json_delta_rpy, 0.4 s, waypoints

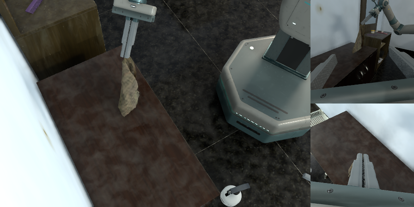R 657 -476 822, 69 20 -70, 27 -96 0, 2. L 630 175 807, 4 -100 -7, -98 -5 21, 128. Camera 1133 -57 1664, -40 -25 -88, -55 83 1

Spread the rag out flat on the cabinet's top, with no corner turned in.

{"right": {"position": {"x": -37.8, "y": -26.6, "z": 37.3}, "rotation": {"roll": 0.8, "pitch": -1.8, "yaw": -0.1}, "grip": 0.03}, "left": {"position": {"x": 0.1, "y": 0.0, "z": -0.2}}}
